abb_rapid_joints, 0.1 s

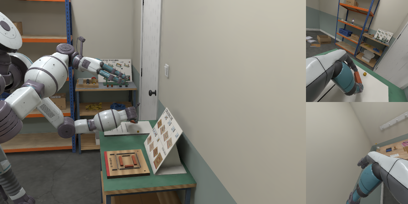R joints 104 54 -61 129 -147 102 -36, 702 -212 1435, 83 35 -43, 39 -92 2, 119, tips 21 -14 152, 30 130 154, 6 130 155. L joints 43 15 12 74 -50 -95 139, 694 681 878, 39 63 -67, 85 -52 1, 28, tips 21 -24 153, 22 -89 155, 9 -54 80. Torso joints 523. Base. Camera 887 -1532 1729, -2 95 -30, 100 3 3
T_ROB_R: MoveAbsJ [103.7,53.7,-60.7,129.4,-147.1,101.9,-36.3], vmax, fine, tool0;
T_ROB_R: g_MoveTo 119.0;
T_ROB_R: Set_thumb [21.3,-13.6,151.9];
T_ROB_R: Set_index [29.9,129.6,153.6];
T_ROB_R: Set_middle [5.8,130.2,154.5];
T_ROB_L: MoveAbsJ [43.5,14.8,12.4,74.3,-50.5,-95.3,138.8], vmax, fine, tool0;
T_ROB_L: g_MoveTo 27.7;
T_ROB_L: Set_thumb [21.4,-23.6,153.1];
T_ROB_L: Set_index [22.0,-89.5,154.9];
T_ROB_L: Set_middle [8.9,-53.7,80.3];
Set_torso [523.4];
Set_base [0.0,0.0,0.0];

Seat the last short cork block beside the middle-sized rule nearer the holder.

T_ROB_R: MoveAbsJ [103.9,53.7,-60.6,129.4,-147.0,102.0,-36.3], vmax, fine, tool0;
T_ROB_R: Set_thumb [21.2,-13.5,151.9];
T_ROB_L: MoveAbsJ [39.7,14.6,10.6,82.5,-47.9,-94.6,133.7], vmax, fine, tool0;
T_ROB_L: g_MoveTo 13.0;
T_ROB_L: Set_thumb [22.2,-31.0,152.2];
T_ROB_L: Set_index [22.9,-82.0,153.9];
T_ROB_L: Set_middle [8.9,-54.7,78.9];
